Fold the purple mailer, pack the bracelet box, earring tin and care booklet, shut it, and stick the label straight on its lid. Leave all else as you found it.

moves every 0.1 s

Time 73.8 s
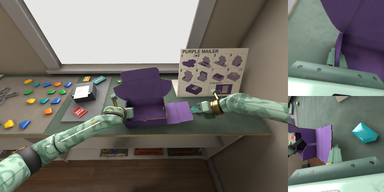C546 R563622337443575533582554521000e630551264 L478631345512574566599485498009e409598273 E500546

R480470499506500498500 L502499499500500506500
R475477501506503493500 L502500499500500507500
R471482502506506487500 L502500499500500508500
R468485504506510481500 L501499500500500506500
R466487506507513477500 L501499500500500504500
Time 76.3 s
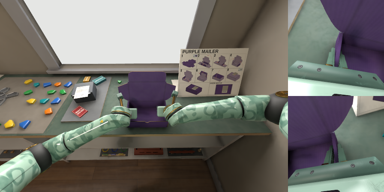C546 R532627347501573568600500499013e598561295 L479631345501575567600500499009e415599276 E500546

hold
hold
R501506500498500499496
hold
hold
hold
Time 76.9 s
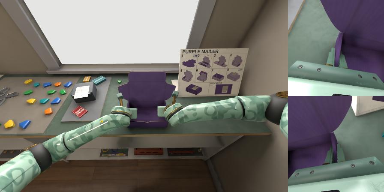C546 R533627347501573568600500498009e598561295 L479631345501575567600500499009e415599276 E500546

hold
hold
hold
R501508500498501500509
R501510500
R501512500
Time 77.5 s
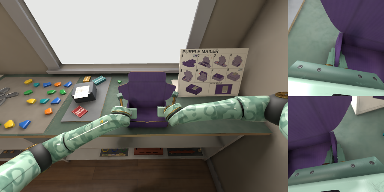C546 R533629346501574567600500498010e597561294 L479630345501575567600500498009e415599275 E500546

R500509500
R500508499
R501507499
hold
R501506500501500500500
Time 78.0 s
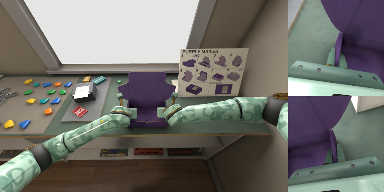C546 R533631347501575566600500498010e597562294 L479631345501575567600500499009e415599276 E500546

hold
hold
R501503500501500499504e498498502
R501500501e499498502 L501499501
R503500505501500500500e501499500 L502498504e500496505
R505500509 L504498509
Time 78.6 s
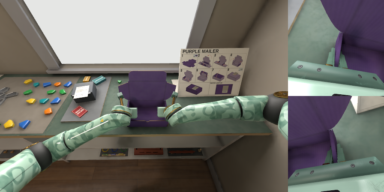C546 R533630347501575567600500498009e597561295 L480630346501574567600500498009e415598276 E500546

R507500513 L507499513
R507500515 L507500514
R506500514 L506499513
R504500510 L504499509
R502500505 L502499504
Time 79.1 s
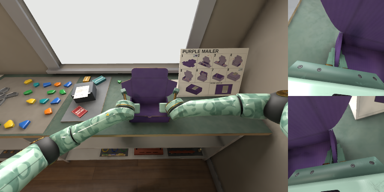C546 R536630354501575566600500498009e597560295 L482630352501574567600500498009e420597280 E500546

R501500502 L501499501
hold
hold
R501500500501500500519 L501499499500500499519
hold
R500500500
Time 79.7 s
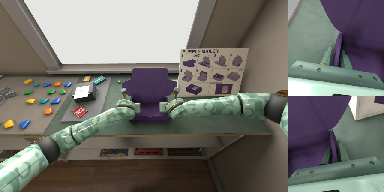C546 R537630354501574567600500498028e598560295 L483630353501574567600500499028e420597280 E500546

hold
R500499499 L499499499
R500487493499500499500 L499488495498500500500
R501472487497499499500e509480500 L500475490497500500500
R506460485494497500500e517469497 L498462485495500500500e501495505
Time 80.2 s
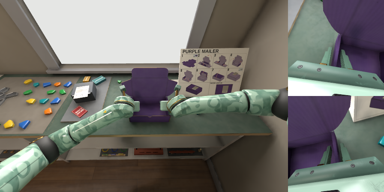C546 R537622351501577564600499500028e600556294 L483623350502577564600499498028e420596280 E500546

R516458487489494499503 L491458485494500501511e499493507
R535470500484489496500 L472472498492503502500e483488505
R550483513480484495500 L453489512490506502520e467482502
R552489518481484496500 L443496518489507502500
R546490517483486497503 L442497517489507502530
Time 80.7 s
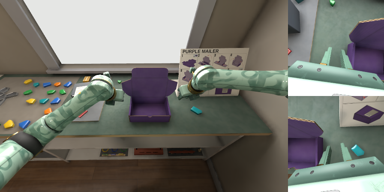C546 R558610354493593537597498523034e613540287 L462612353504586550599502489036e408589282 E500546

R537492512487489498500 L442496517489508502500
R527494508490491498500 L442496517490508502516
R514497504 L442496517490507502500
R504498501 L442497517489507502510
L443497516490508502500
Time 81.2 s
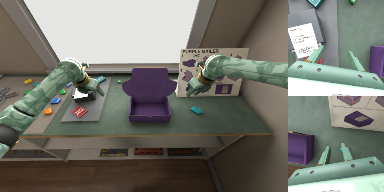C546 R568608357492596525594500533034e614539286 L430610363507595531597501475078e396577282 E500546

R500500499500500500500 L446496515491508502507
L452496513491506502500
L459497512493505502503
L468497509495505502500
L476498506496503502500
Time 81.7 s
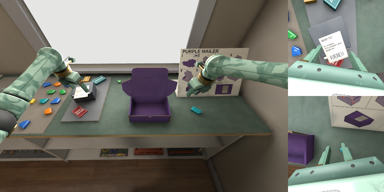C546 R568608357492597525594500533034e614539286 L408608369508598517593499464088e397568288 E500546

L487499503498501502500
hold
L500499500500500501500
hold
hold
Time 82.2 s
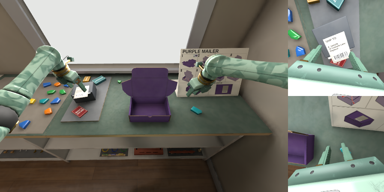C546 R568608357492597525594500533034e614539286 L406608370507598516593499464088e398567290 E500546

B500501499
B502507493
B506518482
B511531469
B516543458
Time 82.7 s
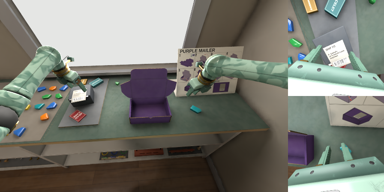C546 R568608357491596525594500534034e614539287 L406608370506598516593500464088e399567288 E500546

B519551449
B521555444
B522556443
B521554446
B519550450
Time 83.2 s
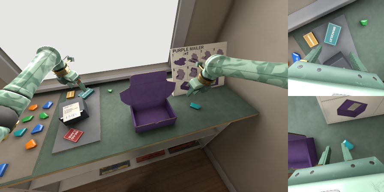C546 R568608357492597525594500533034e615539287 L406608370507598516593499464088e400567287 E500546

B515541459
B511530470
B506517482
hold
hold
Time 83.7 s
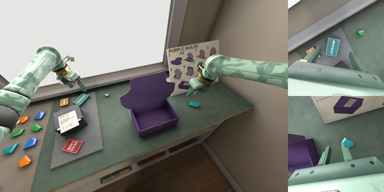C546 R568608357492597525594500533034e614539286 L406608370507599516593499464088e398567290 E500546

hold
hold
hold
hold
hold
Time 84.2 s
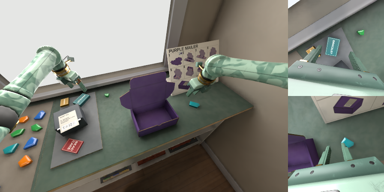C546 R568608357492597525594500533034e614539286 L406608370507598516593500464088e398567290 E500546

L496514498
L492529496
L491537496
L492538496
L496535497
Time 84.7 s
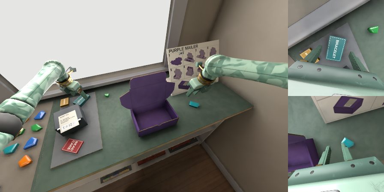C546 R568608357492597525594500533034e614539286 L402625369507599516593499464088e398572288 E500546

L498527499501499501479
L500514500
L500504499500500500500
hold
L500499499500500500486
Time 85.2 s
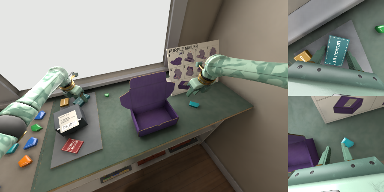C546 R568608357492596525594500533034e614539286 L402631369506598516593500464067e400575287 E500546

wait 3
L500500500500500500496
hold
hold
L500485500
L500469500
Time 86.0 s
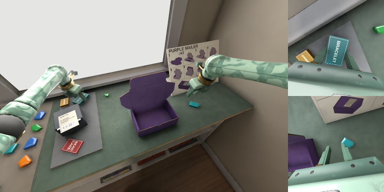C546 R568608357492597525594500533034e614539286 L402627369506598516593500464056e399574287 E500546

L501454499
L505448495500499500500
L521461482500495500500
L539481468500492500500
L548492459500491499500
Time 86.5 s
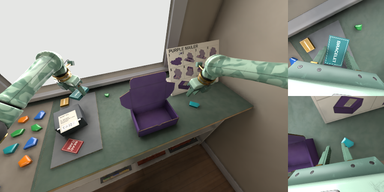C546 R568608357491597525594500533034e614539286 L411609361504598518596501471056e392571283 E500546

L551494457499490499500
L551495458499490499500
L551496458499490499500
L551496458499490499500
L552496457499490499500
